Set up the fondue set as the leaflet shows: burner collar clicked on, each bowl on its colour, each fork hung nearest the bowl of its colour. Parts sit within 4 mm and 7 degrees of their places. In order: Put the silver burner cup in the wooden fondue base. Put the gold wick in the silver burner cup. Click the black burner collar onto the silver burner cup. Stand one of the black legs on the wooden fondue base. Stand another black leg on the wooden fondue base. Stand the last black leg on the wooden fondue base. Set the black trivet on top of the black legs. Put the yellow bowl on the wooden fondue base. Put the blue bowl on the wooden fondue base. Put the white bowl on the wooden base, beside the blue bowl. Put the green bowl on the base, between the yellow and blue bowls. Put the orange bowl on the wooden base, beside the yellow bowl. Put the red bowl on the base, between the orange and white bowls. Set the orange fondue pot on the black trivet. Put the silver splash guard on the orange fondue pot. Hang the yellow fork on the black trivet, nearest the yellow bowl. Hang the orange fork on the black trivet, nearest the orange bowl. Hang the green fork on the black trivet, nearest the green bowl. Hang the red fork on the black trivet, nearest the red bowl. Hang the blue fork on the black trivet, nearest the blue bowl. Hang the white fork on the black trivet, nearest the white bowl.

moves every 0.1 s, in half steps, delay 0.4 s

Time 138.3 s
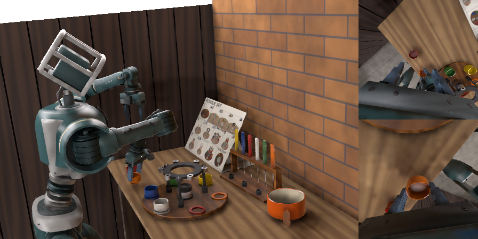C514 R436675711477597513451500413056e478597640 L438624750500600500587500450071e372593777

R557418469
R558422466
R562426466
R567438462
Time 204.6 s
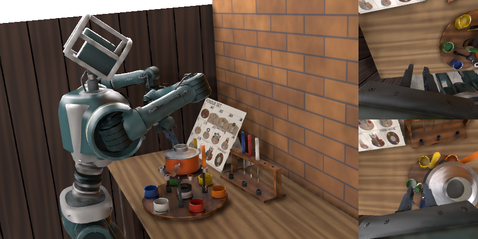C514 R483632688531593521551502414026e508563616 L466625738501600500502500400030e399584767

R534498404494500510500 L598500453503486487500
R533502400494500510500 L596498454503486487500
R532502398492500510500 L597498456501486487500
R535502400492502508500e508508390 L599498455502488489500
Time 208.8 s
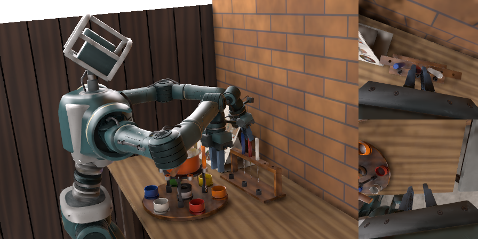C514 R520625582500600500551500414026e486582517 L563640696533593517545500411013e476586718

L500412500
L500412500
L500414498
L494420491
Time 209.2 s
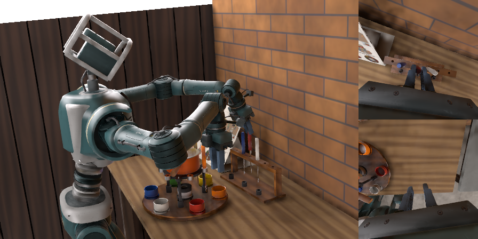C514 R520625582500600500551500414026e486582517 L563628696534593517545500411013e476580718

L480436476500504500500
L466456456500508500500
L449476438500512500500
L440488423500514500500
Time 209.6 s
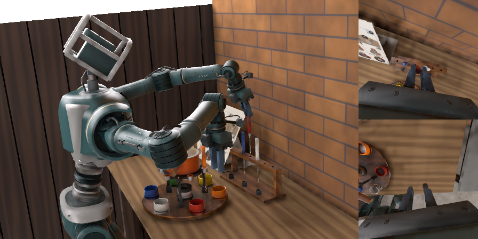C514 R520625582500600500551500414026e486582517 L563610695533593517545500411013e476571715

L434496418500514502500
L434496416498514502500
L434496416498514500500
L434496416498516500500
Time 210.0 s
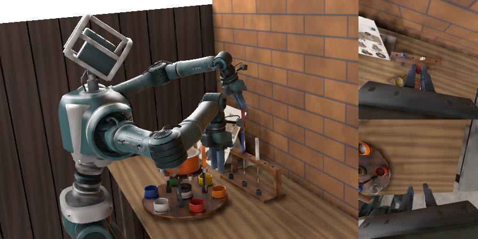C514 R520625582500600500551500414026e486582517 L553603683535592515537500407013e473567718

L433496419500516502500
L431496421500516502500
L427494430498514500500
L420496444498514500500
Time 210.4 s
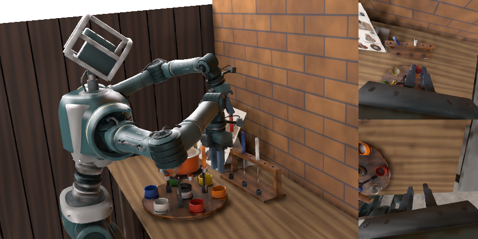C514 R520625582500600500551500414026e486582517 L538602665536593510527500404013e472564718

L414496462500514500500e490482508
L406496476500516502500
L400494486498516502500
L400496494498514502500
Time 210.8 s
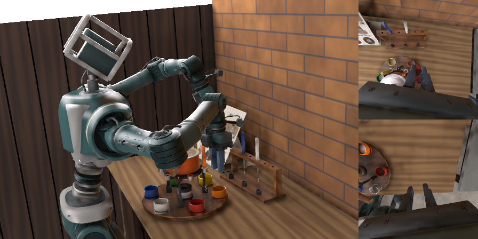C514 R520625582500600500551500414026e486582517 L522601650537593506516500401013e472562715

L416508500500512500500
L438520500500508502500
R502500500 L467524499500504502500
L490524500
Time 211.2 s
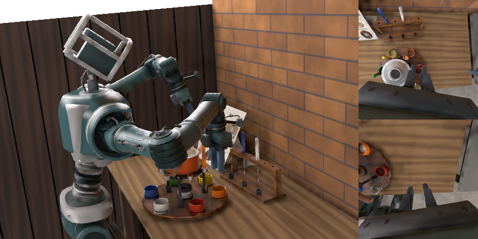C514 R520625582500600500551500414026e486582517 L501600647538593501505500400013e469558720

L500518500
L500508500
hold
hold
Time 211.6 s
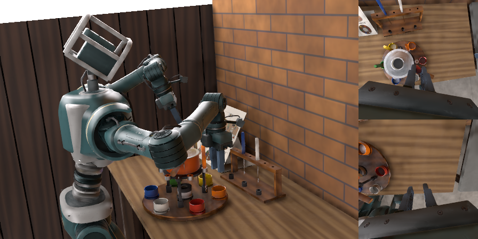C514 R521625582500600500551500414026e486582517 L493605647538593501501500400013e469560722

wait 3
L512502497
L521504495
L525510494
L523514495
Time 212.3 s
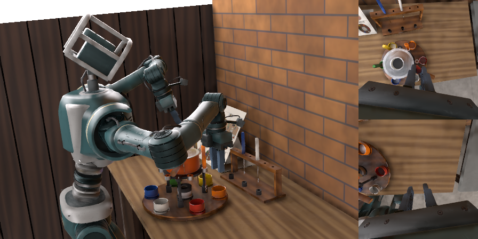C514 R521625582500600500551500414026e486582517 L493606647537593500501500400013e469560722

L514520497
L504528499
L500544500
L500560500
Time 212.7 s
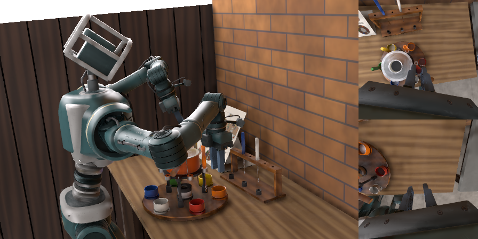C514 R521625582500600500551500414026e486582517 L497607646537593500501500400013e470562720

L500572500500500502500
L500576500
L498572500
L498562500
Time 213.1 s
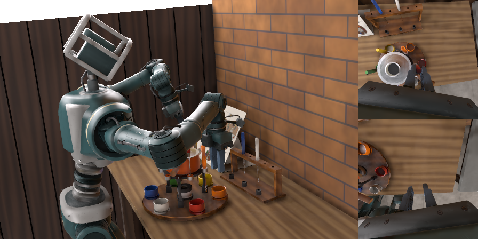C514 R521624582500600500551500414026e486582517 L498615645537593501501500400013e472566720

L500542500
L500522500
hold
hold
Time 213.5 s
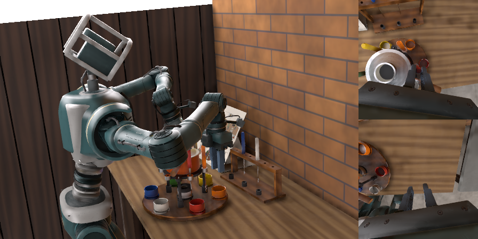C514 R521625582500600500551500414026e486582517 L498631646537593501501500400013e474574720

hold
L500500500500500500513
hold
hold
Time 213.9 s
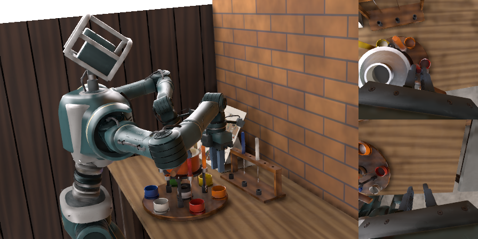C514 R521625582500600500551500414026e486582517 L498635646537593501501500400013e475576720

hold
hold
hold
hold
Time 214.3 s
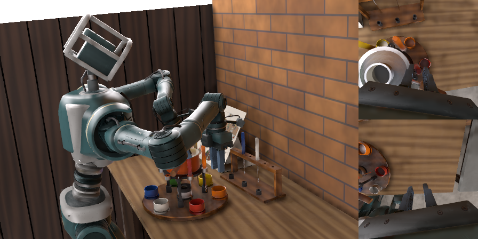C514 R521625582500600500551500414026e486582517 L498635646537593501501500400026e475576720

L500482500
L500462502500500500504
L511448512500498500500
L524446525500494500500
L545464547500490502500
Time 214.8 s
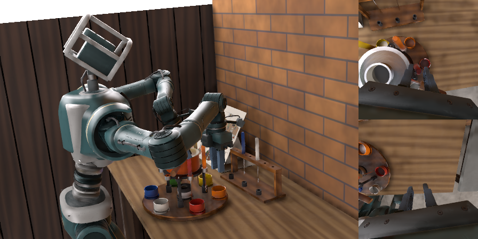C514 R521625582500600500551500414026e486582517 L498635646537593501501500400026e474575720

L562486568501486504500
L571498578499482504500
L573502580498482502500
L574502582498482502500
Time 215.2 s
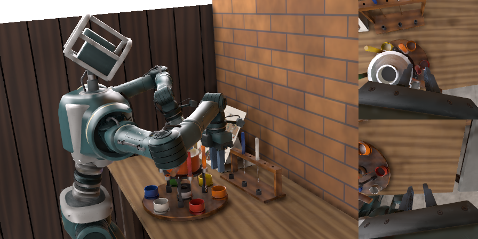C514 R521625582500600500551500414026e486582517 L502624649537593502504500400030e471570724

L574500582500482502500
L573500580500482502500
L573500578499482504500
L573500580499482504500
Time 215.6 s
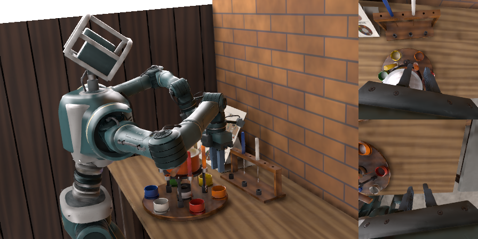C514 R521624582500600500551500414026e486582517 L517624666533594505516500401030e467573732

L573498580500484502500
L571498578500484502500
L571502578500482502500
L562510566500484502500
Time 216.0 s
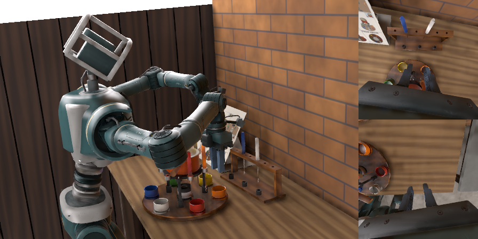C514 R521624582500600500551500414026e486582517 L533624683529595509530500404030e467575734

L551518552500490500500
L533524529500494500500
L515524511
L506516501
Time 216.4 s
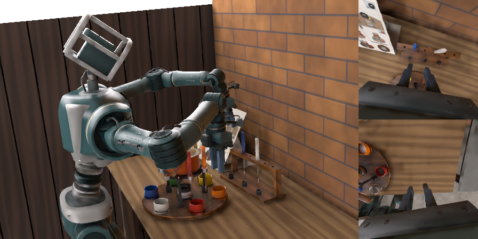C514 R521624582500600500551500414026e486582517 L548624700525596512541500409030e470577730

L502506500
hold
hold
hold
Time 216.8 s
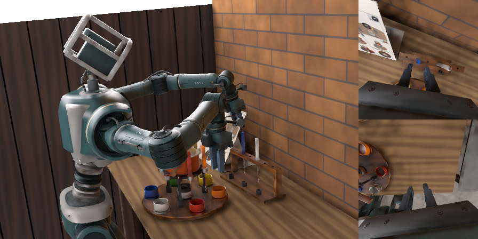C514 R521625582500600500551500414026e486582517 L554629706524596512545500411030e471580728

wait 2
L504514501
L509530502
L511544504
L513546505
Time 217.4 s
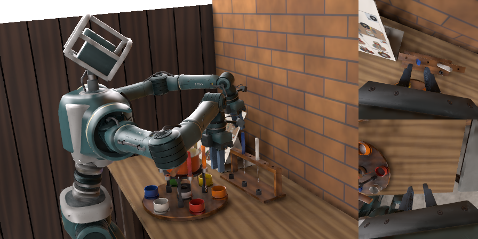C514 R521625582500600500551500414026e486582517 L554629706525596512545500411030e471580728

L511536504
L505520503500500500470
L502508502
L502506500
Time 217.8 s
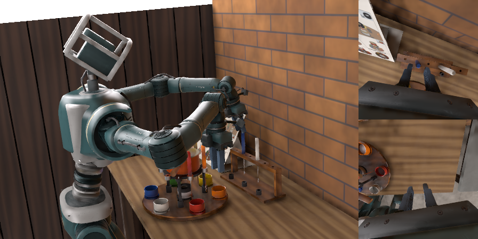C514 R521625582500600500551500414026e486582517 L556636706524596512545500411030e473584726

hold
hold
hold
hold
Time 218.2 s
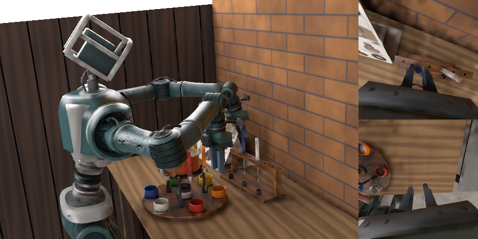C514 R521624582500600500551500414026e486582517 L557640707524596512545500411014e473586725

hold
L500484500
L500464500
L500434500
L500416500
L500408500
L500410500
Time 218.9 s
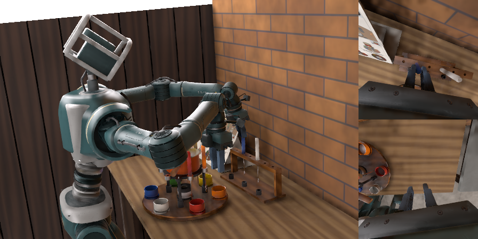C514 R521625582500600500551500414026e486582517 L558638707525596512545500411013e473584725

L496412499
L491412496500498500500
L473418488502496500500
L452424480500494500500
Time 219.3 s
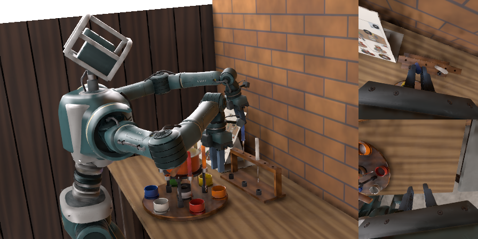C514 R521625582500600500551500414026e486582517 L558620707525596512545500411013e473575723

L435428474500492500500
L426432470500490500500
L419440467500488500500
L417446467498488500500
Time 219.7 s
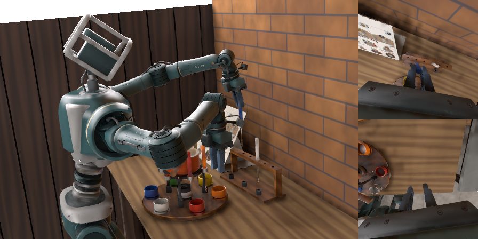C514 R521625582500600500551500414026e486582517 L553602705525596513546500411013e470566724

L412456466498490502500e464464524
L410468463498490502500e457452520
L403482460500488502500e451448517
L401492459498488502500e452454515
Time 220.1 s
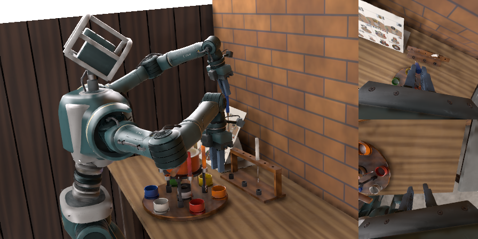C514 R521625582500600500551500414026e486582517 L537588698524596515553500415013e463558730

L401498459498488502500e458466516
L399500459498490502500e466476514
L399502459498490502500e471480509
L398502457498488500500e472476502
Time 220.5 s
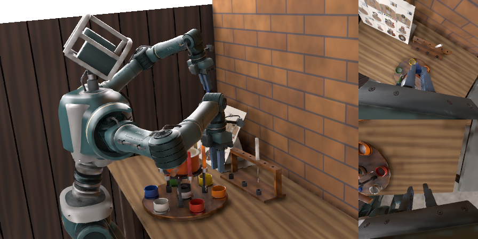C514 R520625582500600500551500414026e486582517 L517582691523596517559500420013e453548734

L398500457498488500500
L399502459498490502500
L407510461498490502500
L418524465498488502500e487476487
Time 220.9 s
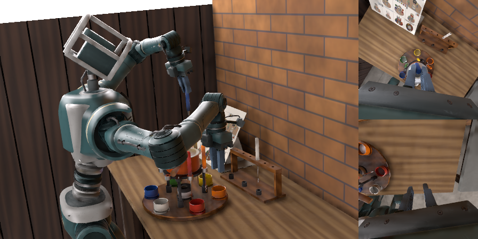C514 R521625582500600500551500414026e486582517 L495582682522596519566500425013e446542736

L443550476498488502500e497488488
L468576487500490502500e513504493
L488588494498492502500e524516497
L497584497498494500500
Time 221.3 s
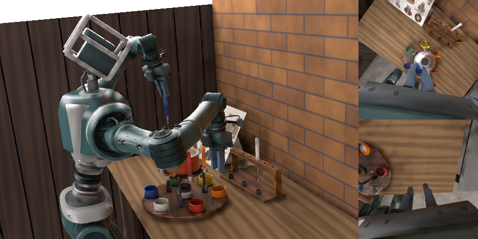C514 R521624582500600500551500414026e486582517 L475583674520596520571499430013e442537734

L498562498
L498538500
L500518500
L500508500
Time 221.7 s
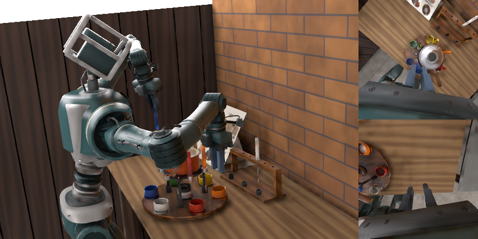C514 R521624582500600500551500414026e486582517 L469599671518596521576500435013e446539733

hold
hold
hold
hold
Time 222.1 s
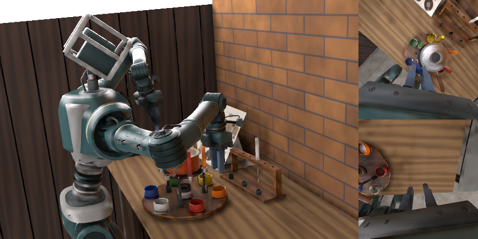C514 R521625582500600500551500414026e486582517 L468606671518596521577500436013e448541733

hold
L502510500
L503522497500498502500
L503538497
L502550500
L500568500e524520490
L500582500e532524487
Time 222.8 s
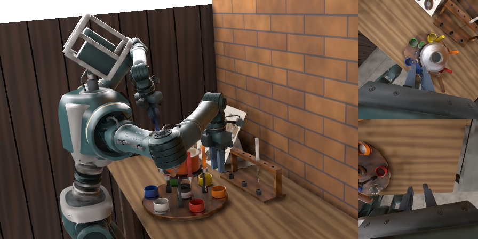C514 R520624582500600500551500414026e486582517 L469609671517596521577500436013e450542733

L500584500
L498576500
L498552500
L500528498
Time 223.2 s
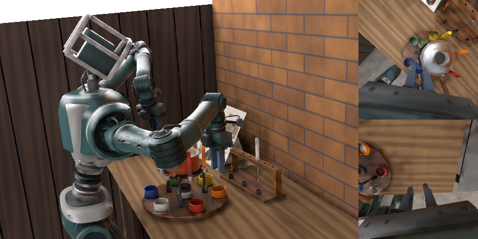C514 R520624582500600500551500414026e486582517 L469623671517596522577501437013e456547730

hold
L500502500
hold
hold
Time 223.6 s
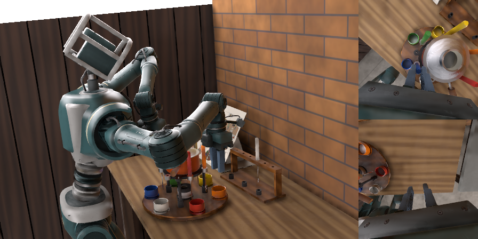C514 R521624582500600500551500414026e486582517 L469635671517596521577501436013e461552728

L500500500500500500512
hold
hold
hold
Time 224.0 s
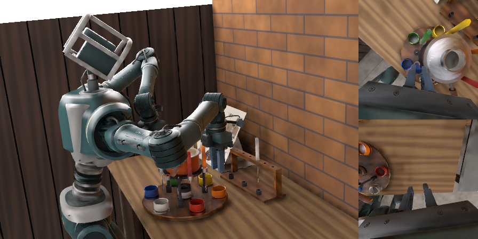C514 R521625582500600500551500414026e486582517 L469635671517596521577501436013e461552728

hold
hold
R509500521502502498505 L500480500
R518500545501502496500 L500460502
